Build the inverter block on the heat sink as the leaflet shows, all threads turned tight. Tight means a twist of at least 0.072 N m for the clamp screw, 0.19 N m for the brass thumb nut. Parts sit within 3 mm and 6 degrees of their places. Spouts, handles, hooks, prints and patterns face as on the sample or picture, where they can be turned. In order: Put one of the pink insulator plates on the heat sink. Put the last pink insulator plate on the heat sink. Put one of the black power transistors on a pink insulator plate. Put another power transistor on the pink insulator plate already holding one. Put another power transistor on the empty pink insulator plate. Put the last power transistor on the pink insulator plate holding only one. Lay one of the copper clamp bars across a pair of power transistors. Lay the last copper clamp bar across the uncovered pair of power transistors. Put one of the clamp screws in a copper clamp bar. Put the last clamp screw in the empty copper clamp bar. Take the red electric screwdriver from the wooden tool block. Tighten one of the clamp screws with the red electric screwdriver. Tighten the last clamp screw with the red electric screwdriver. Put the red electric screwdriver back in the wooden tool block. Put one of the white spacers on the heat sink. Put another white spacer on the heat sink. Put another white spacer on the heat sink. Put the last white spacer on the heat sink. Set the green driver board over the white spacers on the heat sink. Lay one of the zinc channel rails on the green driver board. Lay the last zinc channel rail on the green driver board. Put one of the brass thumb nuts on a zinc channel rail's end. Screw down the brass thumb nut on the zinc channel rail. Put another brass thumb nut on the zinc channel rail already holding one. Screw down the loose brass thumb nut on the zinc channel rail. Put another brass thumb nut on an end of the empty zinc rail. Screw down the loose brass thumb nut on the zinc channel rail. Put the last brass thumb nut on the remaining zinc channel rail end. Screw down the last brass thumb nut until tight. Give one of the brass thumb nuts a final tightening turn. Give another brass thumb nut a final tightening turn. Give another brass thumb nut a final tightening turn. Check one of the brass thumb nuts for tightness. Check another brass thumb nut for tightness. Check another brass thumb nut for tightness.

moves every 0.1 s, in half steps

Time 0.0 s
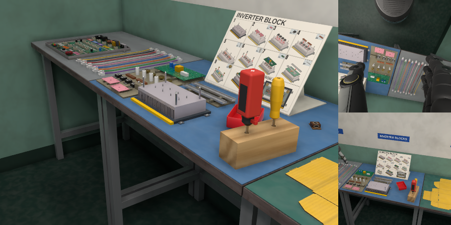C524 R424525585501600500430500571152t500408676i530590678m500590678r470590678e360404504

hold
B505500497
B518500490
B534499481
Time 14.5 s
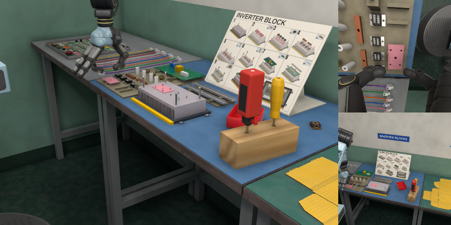C524 R440606596500600500416500445040t500467658i530625657m500530660r470625657e425448522

hold
R500516500
R498530500
R498532500
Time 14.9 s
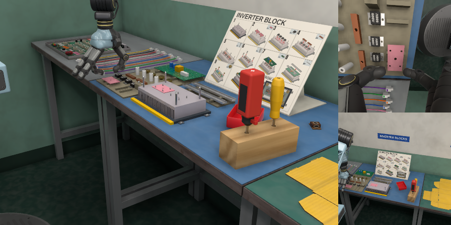C524 R440608596500600500416500445040t500467658i530625657m500530660r470625657e427450524

R498524500
R500518498
R500514498
R500506500
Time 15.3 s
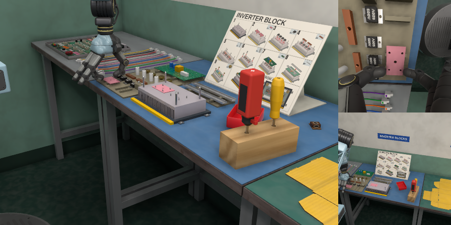C524 R440613596500600500416500445040t500467658i530625657m500530660r470625657e428452526

hold
hold
hold
Rt500504500m500497500
Rt500506500m500495500
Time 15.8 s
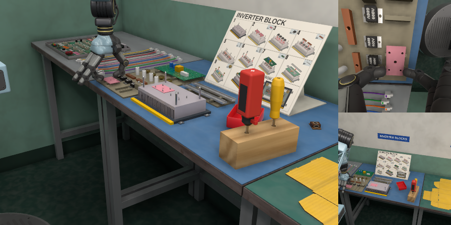C524 R440613596500600500416500445037t500469658i530625657m500529660r470625657e428452526

hold
Rt500499500m500499500
R500502500t500501499i500499501m500495498r500499501
Rt500504498i500495504m500492497r500495504
Rt500506497i500491508m500490496r500491508
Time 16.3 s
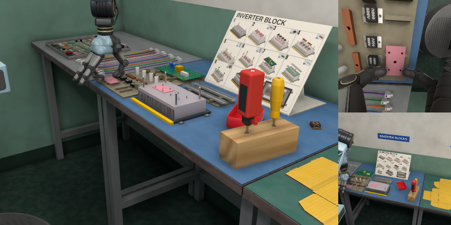C524 R440613596500600500416500445035t500469658i530621660m500528660r470621660e428452526

hold
R500494500i500492506m500489496r500492506
R500484498i500492506r500492506
R505472493i500492505r500492505
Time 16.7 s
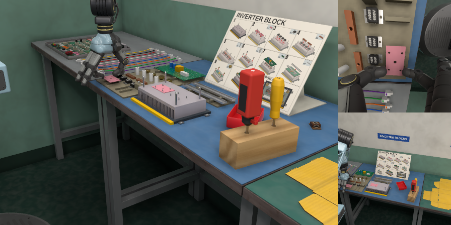C524 R440611596500600500416500445035t500469658i530611668m500528660r470611668e428451525

R514464484i500493505r500493505
R527450473
R537432459i500496502r500496502
R548428446i500501499r500501499
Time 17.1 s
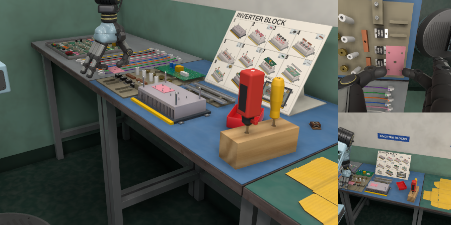C524 R446599589500600500416501445035t500469658i530604672m500528660r470604672e424446515

R559438435i500501499r500501499
R570458427i500497501r500497501
R575478421
R577492416i500495503r500495502
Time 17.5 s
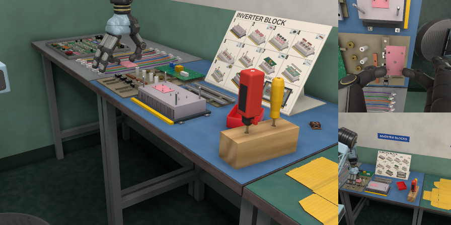C524 R461591573500600500417500445035t500469658i530602673m500528660r470602673e422442500

R577498416i500494503r500495503
R577500416i500495502r500494503
R577502416
R579502416i500497501r500498501
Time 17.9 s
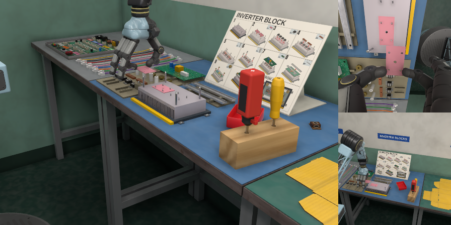C524 R478591555500600500417500445035t500469658i530597675m500528660r470596676e425444488

R577500416r500498500
R577500416
R577502416
R573514423e528534444
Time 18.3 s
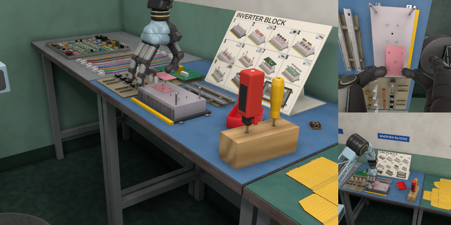C524 R495591537500600500417500445035t500469658i530595676m500528660r470594676e428448477

R564536432e544558426
R548548446e544562430
R530544466
R514530486
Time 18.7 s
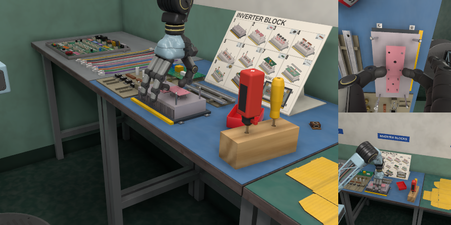C524 R504600527500600500417500445035t500469658i530595676m500528660r470594676e437460464

hold
hold
hold
hold
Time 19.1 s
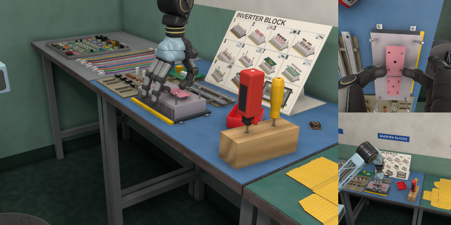C524 R504601527500600500416500445035t500469658i530595676m500528660r470594676e438461464

R500500500
hold
R500502500
R500506500
R500510500
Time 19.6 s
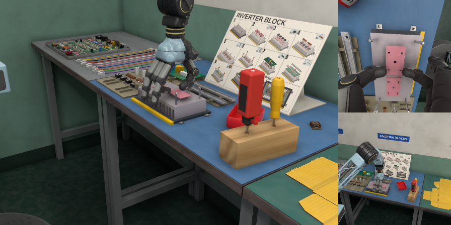C524 R505602526500600500416500445035t500469658i530595676m500528660r470594676e438461465

R500512500
R500510500
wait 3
Rt500503499m500495498
Rt500499500m500499500
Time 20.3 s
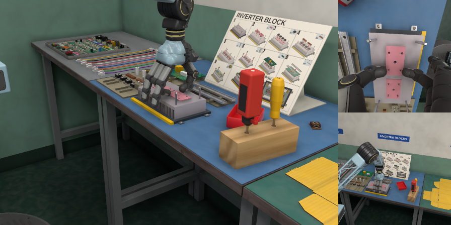C524 R505604526500600500416500445035t500469658i530595676m500528660r470594676e439462465

Rm500501500
Rt500499500
Rt500498500i500505497m500503500r500506498
Ri500516491r500515492
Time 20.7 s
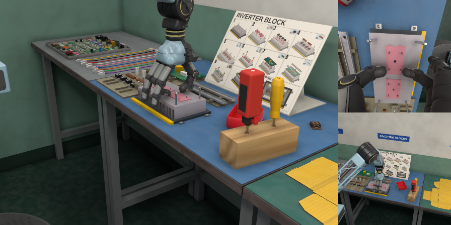C524 R505604526500600500416500445037t500468658i530596676m500529660r470596675e439462465

Ri500520488r500517491
Ri500519488r500516490
R497488504i500514490r500514490
R493470509i500509493r500512491
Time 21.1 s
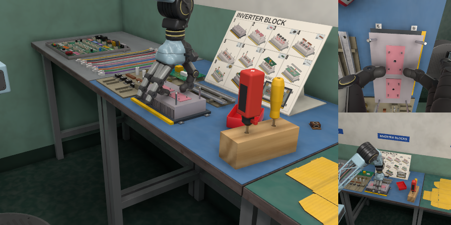C524 R504603527500600500416500445040t500467658i530619662m500531660r470616664e438461465

R483452524i500506495
R471444544r500504496
R455454564498500502500
R445476579r500502498
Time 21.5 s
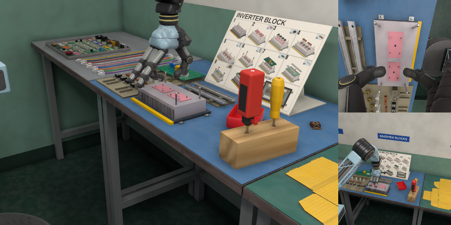C524 R498593535500600499416500445040t500467658i530624657m500531660r470621660e433454469

R442492587
R438498590500500502500
R438498588
R438500588500500502500
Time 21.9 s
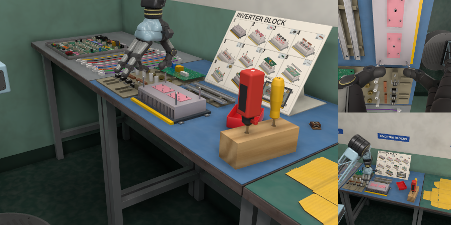C524 R485592554499600499416499445040t500467658i530624657m500531660r470623659e432451481

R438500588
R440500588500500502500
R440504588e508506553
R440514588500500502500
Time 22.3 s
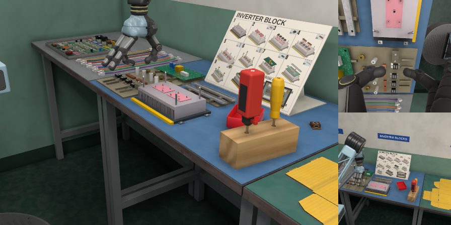C524 R472592573498600499416498446040t500467658i530624657m500531660r470623658e433450493

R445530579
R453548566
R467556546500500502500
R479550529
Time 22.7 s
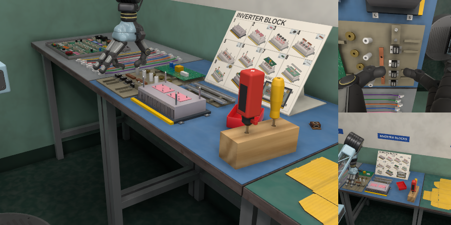C524 R462601587497600498416497446040t500467658i530624657m500531660r470623658e437455506

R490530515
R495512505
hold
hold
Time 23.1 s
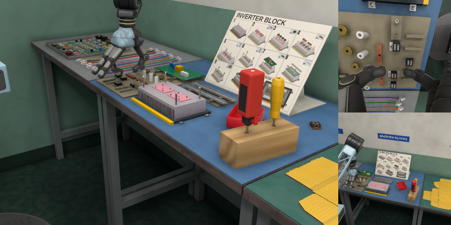C524 R460605589497600499416497446040t500467658i530624657m500531660r470623658e439458509

hold
R495490495500498500500t500504500m500496500r500502498
R487484490t500506500m500495500
R478484483500498500500m500495500
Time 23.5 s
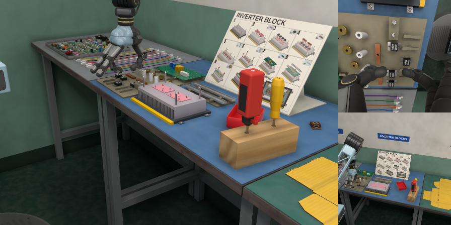C524 R458603588497600499417497445033t500471658i530624657m500527660r470623659e437456508

R471490479500496500500t500504500m500495500r500502498
R469498476500496500500m500495500
R471504477500496500500t500503500
R478514483t500503500
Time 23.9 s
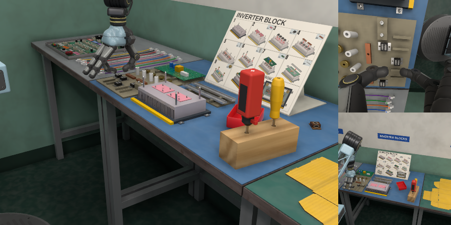C524 R452603583498600499418497442025t500474658i530624657m500522660r470622660e434452505

R487518490t500500499m500498499
R494512497t500502498i500497503m500495498r500501499
R498504498t500502500i500501500m500500501r500503497
Rt500502499i500499501m500498499r500502498
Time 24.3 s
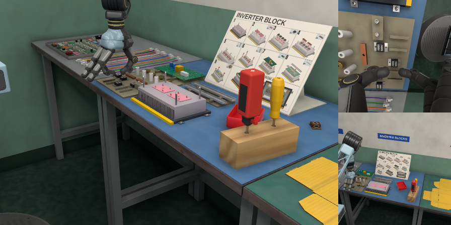C524 R451605582497600498418497442020t500476658i530624657m500520660r470621660e434452506

Rt500501501i500501499m500502501r500505496
R500502500
R500516500i500503497r500503497
R500530498
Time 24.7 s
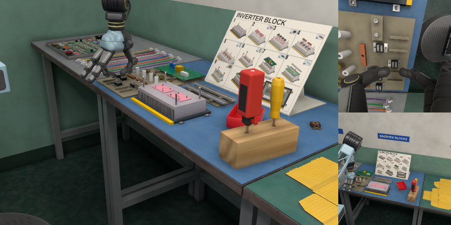C524 R451608582497600498418497443021t500476658i530623659m500521660r470624657e434453506

R500532498
R500524500500498498500
R500516500
R500514500
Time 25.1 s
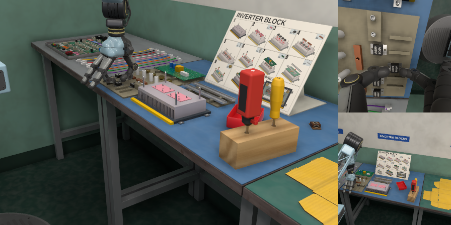C524 R451613582498600498419497442021t500476658i530622659m500521660r470624657e437456509

hold
hold
hold
Rt500504500i500502498m500497500
Rt500506500m500495500
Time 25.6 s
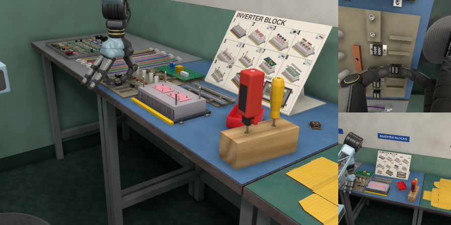C524 R451613582498600498419497442020t500477658i530622659m500520660r470624657e437456509

Rm500495500
Rt500504500i500503497m500495500
Rt500499499m500498499
Rt500501498i500501499m500495497r500497503
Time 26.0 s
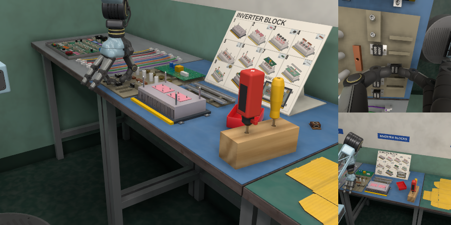C524 R451613582498600498419497442013t500480658i530621661m500517660r470624657e437456509

Ri500499501r500493506
R500498500t500503498i500497502m500495498r500493506
R500490500t500504498i500496503r500493506
R500480498i500495504m500494497r500492506
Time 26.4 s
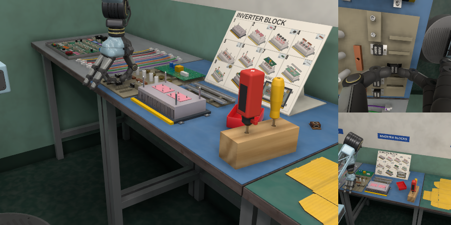C524 R451612582498600498419497442013t500480658i530617664m500517660r470617664e437456509

R507466491t500505498i500492506m500493497r500493505
R520454480i500492506m500492496r500494504
R534438464500502502500i500495503r500493504
R545424452i500497502r500493505
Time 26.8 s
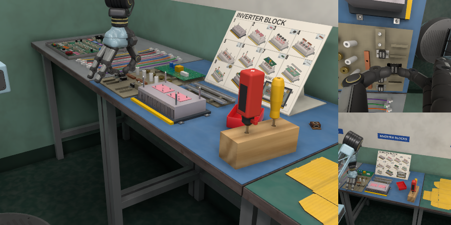C524 R456601576498600498418497442013t500480658i530608670m500517660r470608670e433451501

R555424439i500499501r500492504
R562438430
R571460423498502500500r500499500
R577482416r500495502
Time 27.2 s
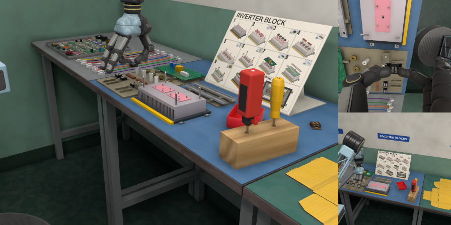C524 R470589561498600498418497443013t500480658i530608670m500517660r470602673e427446487

R580494414500502500500
R580500412500502500500e513520438
R580500412r500496502
R578502412500502500500
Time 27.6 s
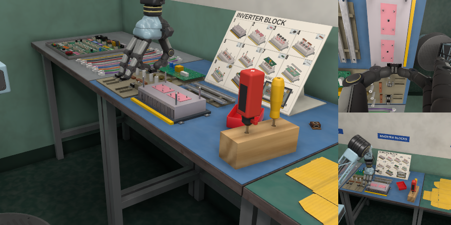C524 R488589542497600498417497444013t500480658i530608670m500517660r470596676e429450474

R576500414
R578502414500502498500
R575514419e524540447
R566534428500502498500e535556439
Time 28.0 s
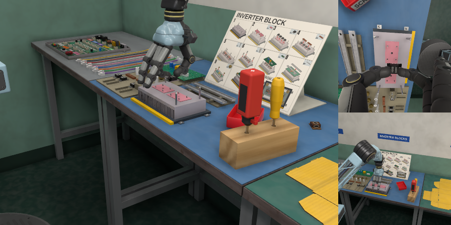C524 R504591524497600499417497445013t500480658i530608670m500517660r470594677e433456463

R552546443e535554458
R532546466
R514532484
R505514495
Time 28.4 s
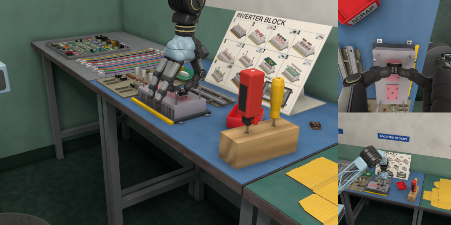C524 R510599517497600499416497445013t500480658i530608670m500517660r470594677e439465456

hold
R498498502498500500500
R498500500
hold
